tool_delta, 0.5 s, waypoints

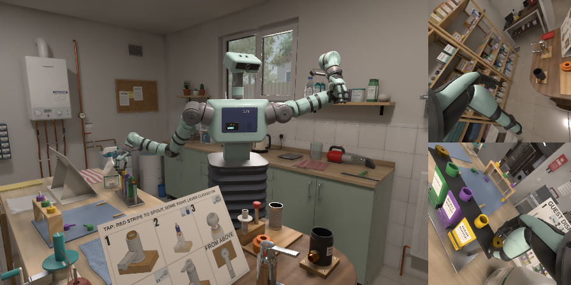R -571 427 1506, -2 100 0, -60 -2 -80, 20, tips 13 22 104, 18 55 105, 3 55 105. L 518 10 1093, 0 100 0, -9 0 100, 81, tips 13 10 103, 18 -89 104, 3 -90 105. Base. Camera 571, 0 17 99, 100 1 0

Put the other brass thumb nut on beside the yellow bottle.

R501501501501499532485t500508498i500497499m500497499 L500499500500500500500 B500500500
